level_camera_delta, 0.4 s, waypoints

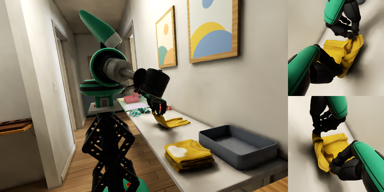R 78 288 952, 0 100 -1, 58 1 82, 0, tips 15 44 124, 22 51 126, 5 55 124, -12 47 122, -28 49 109. L 41 286 1059, 0 100 0, -94 0 35, 0, tips 12 -51 122, 21 -46 124, 2 -56 126, -13 -47 122, -28 -49 109. Base. Camera 408, -1 16 99, 100 9 0

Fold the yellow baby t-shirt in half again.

R531482511500500500500t506536478i496477488m500490495r500500500l500500500 L531482511500500500501t509470481i497519490m503513494l501500500 B500500500
